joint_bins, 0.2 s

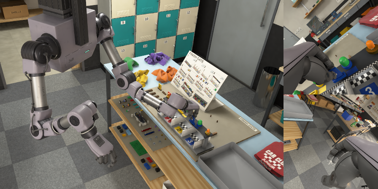R joints 9 18 125 16 -96 10, 481 -331 324, 0 0 -100, 100 0 0, 43, tips 15 18 124, 23 76 125, 5 76 125, -11 40 65, -27 38 59. L joints 34 -9 49 -57 -72 79, 634 304 190, 4 22 -98, -45 -87 -21, 0, tips 14 -40 125, 21 -54 126, 5 -55 125, -12 -43 56, -28 -40 51. Torso joints 783. Base. Camera 979 -952 1203, -40 72 -57, 86 51 4

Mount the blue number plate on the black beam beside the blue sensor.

128 128 128 128 128 128 112 128 128 128 128 128 128 128 128 128 128 128 128 128 128 128 130 130 130 142 126 122 0 128 128 128 128 128 128 128 128 128 128 128 128 128 128 128 128 128 128 128
